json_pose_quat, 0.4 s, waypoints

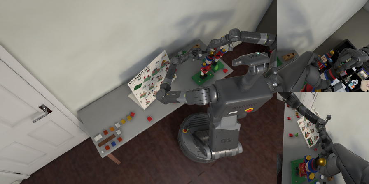R 421 -7 367, 1 0 -100, 34 94 0, 22, tips 15 27 124, 25 63 126, 6 65 125, -10 40 61, -21 40 55. L 450 65 333, -34 -94 -7, -94 35 0, 42, tips 15 -8 124, 15 -86 125, 6 -43 74, -10 -40 66, -22 -39 60. Base. Camera -483 598 1684, 46 0 -89, -15 -99 -8
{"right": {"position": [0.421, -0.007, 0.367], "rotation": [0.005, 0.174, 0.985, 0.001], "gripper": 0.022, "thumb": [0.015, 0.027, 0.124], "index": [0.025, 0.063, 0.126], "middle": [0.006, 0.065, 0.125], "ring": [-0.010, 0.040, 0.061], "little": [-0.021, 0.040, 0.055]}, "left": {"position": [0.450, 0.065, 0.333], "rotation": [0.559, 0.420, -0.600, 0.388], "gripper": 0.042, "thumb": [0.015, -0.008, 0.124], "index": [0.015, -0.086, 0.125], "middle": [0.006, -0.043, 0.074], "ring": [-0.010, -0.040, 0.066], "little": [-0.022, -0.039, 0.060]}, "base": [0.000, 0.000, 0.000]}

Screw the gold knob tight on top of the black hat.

{"right": {"position": [0.422, -0.006, 0.368], "rotation": [0.001, 0.544, 0.839, 0.005], "gripper": 0.007, "thumb": [0.018, 0.051, 0.116], "index": [0.022, 0.050, 0.121], "middle": [0.006, 0.054, 0.120], "ring": [-0.010, 0.041, 0.057], "little": [-0.021, 0.040, 0.053]}, "left": {"thumb": [0.015, -0.007, 0.124], "middle": [0.006, -0.043, 0.073]}}
